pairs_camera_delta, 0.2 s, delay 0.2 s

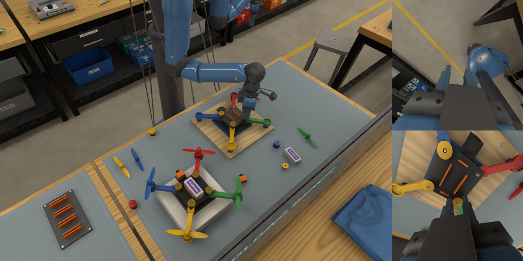R 214 -71 1126, 0 62 78, 15 -78 61, 24. L 326 -639 1541, 0 62 78, -20 77 -61, 33. Base. Camera 1720, 0 -62 -78

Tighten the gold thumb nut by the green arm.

R: position x=+0 y=+0 z=+0 rotation rx=+0.0 ry=-0.1 rz=-0.1 grip=+15 | L: position x=+0 y=+0 z=+0 | base forward=+0 left=+0 turn_left=+0.0
